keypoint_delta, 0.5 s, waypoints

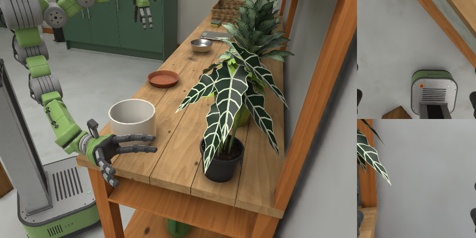R -107 468 494, 83 -18 -53, -54 -2 -84, 126, tips 18 -74 147, 18 74 147, -18 74 147, -18 -74 147. L -194 416 1544, 0 100 0, 46 0 -89, 126, tips 18 74 147, 18 -74 147, -18 -74 147, -18 74 147. Camera 610, 1 57 82, 100 -2 0

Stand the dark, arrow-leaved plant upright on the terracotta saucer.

R550518495468572636612547591t500500500i500500500m500500500r500500500 L500500500500500500500500500
